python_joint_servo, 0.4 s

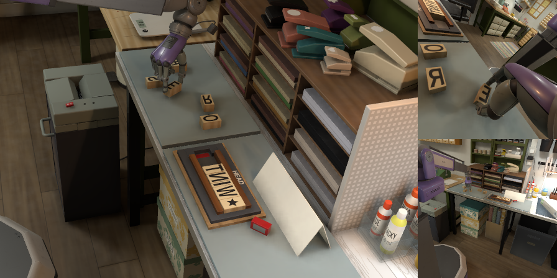R joints 0 74 265 -20 -106 161, 678 -79 794, 5 -13 -99, -93 -36 0, 26, tips 15 15 122, 15 77 123, 7 35 84, -9 30 76, -18 32 67. Torso joints 698. Base. Camera 75 -1214 1613, 43 66 -61, 87 -49 8
arm.servo_j([-0.001, 1.289, 0.265, -0.342, -1.857, 2.817])
arm.gripper.move(0.026)
arm.move_thumb(0.015, 0.015, 0.122)
arm.move_index(0.015, 0.077, 0.123)
arm.move_middle(0.007, 0.035, 0.084)
arm.move_ring(-0.009, 0.030, 0.076)
arm.move_little(-0.018, 0.032, 0.067)
torso.move(0.698)
base.move(0.000, 0.000, 0.000)

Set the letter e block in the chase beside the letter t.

arm.servo_j([0.004, 1.324, 0.244, -0.416, -1.847, 2.667])
arm.gripper.move(0.009)
arm.move_thumb(0.015, 0.023, 0.121)
arm.move_index(0.016, 0.068, 0.122)
arm.move_middle(0.007, 0.033, 0.078)
arm.move_ring(-0.008, 0.029, 0.070)
arm.move_little(-0.017, 0.031, 0.063)
